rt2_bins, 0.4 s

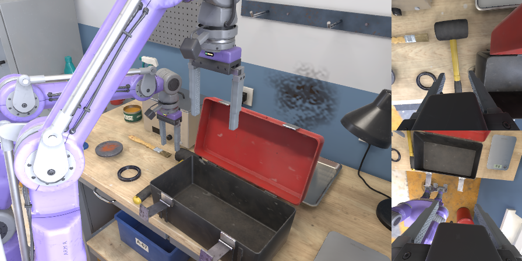R 273 -310 475, 0 0 -100, 0 -100 0, 80. L 505 29 152, 0 0 -100, 1 -100 0, 52. Camera -179 -621 767, 68 53 -51, 62 -79 0

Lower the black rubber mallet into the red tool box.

0 128 128 128 128 128 128 0 160 132 80 128 128 128 90
